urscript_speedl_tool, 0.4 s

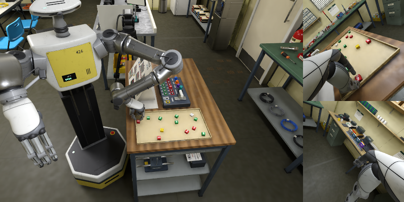R -301 476 311, 0 100 0, 57 0 -82, 104, tips 9 -10 133, 25 112 135, 7 113 135, -11 113 131. L -59 860 746, 0 100 0, -100 0 3, 9, tips 16 -33 135, 16 -69 136, 7 -47 80, -11 -44 71. Base. Camera 899, 2 69 73, 100 -3 0

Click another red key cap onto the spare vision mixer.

speedl(in_tool([0.000, 0.000, 0.000, 0.00, 0.00, 0.00]), a=5) # right
rq_move(0) # right
set_thumb([0.000, 0.000, 0.000]) # right
set_index([0.000, 0.000, 0.000]) # right
set_middle([0.000, 0.000, 0.000]) # right
set_ring([0.000, 0.000, 0.000]) # right
speedl(in_tool([-0.002, 0.006, 0.005, 0.00, 0.00, 0.00]), a=5) # left
rq_move(255) # left
set_thumb([0.003, -0.016, 0.000]) # left
set_index([0.005, 0.021, 0.001]) # left
set_middle([0.000, 0.000, 0.000]) # left
set_ring([0.000, 0.000, 0.000]) # left
set_base([0.000, 0.000, 0.000])
